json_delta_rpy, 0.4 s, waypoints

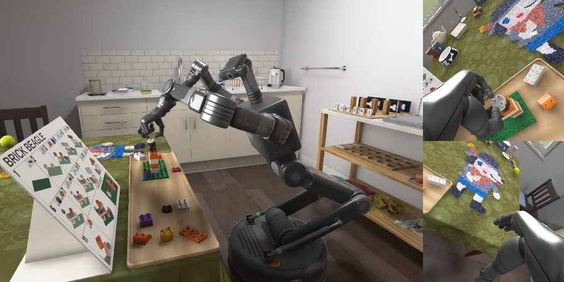R 474 -244 206, 0 0 -100, 100 0 0, 96, tips 15 -12 123, 21 106 124, 4 106 125, -13 107 122, -28 104 102. L 613 115 121, -2 -1 -100, -100 -9 2, 11, tips 18 -28 107, 18 -63 108, 6 -45 62, -10 -42 56, -22 -42 51. Base. Camera 507 1195 403, -13 -96 -27, -99 14 -2

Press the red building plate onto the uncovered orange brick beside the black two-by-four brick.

{"right": {"position": {"x": -0.6, "y": 0.3, "z": -0.1}, "rotation": {"roll": -0.1, "pitch": 0.0, "yaw": 0.0}}, "left": {"position": {"x": -53.0, "y": 45.2, "z": 0.8}, "rotation": {"roll": 0.3, "pitch": -0.5, "yaw": 4.0}, "grip": 0.22, "thumb": {"thumb_x": -1.0, "thumb_y": 6.5, "thumb_z": 0.0}, "index": {"index_x": -1.0, "index_y": -8.5, "index_z": 0.0}, "middle": {"middle_x": 0.0, "middle_y": 1.6, "middle_z": 9.4}, "ring": {"ring_x": 0.0, "ring_y": 1.5, "ring_z": 5.9}, "little": {"little_x": 0.9, "little_y": 2.7, "little_z": 5.3}}, "base": {"forward": 0.0, "left": 0.1, "turn_left": 0.0}}
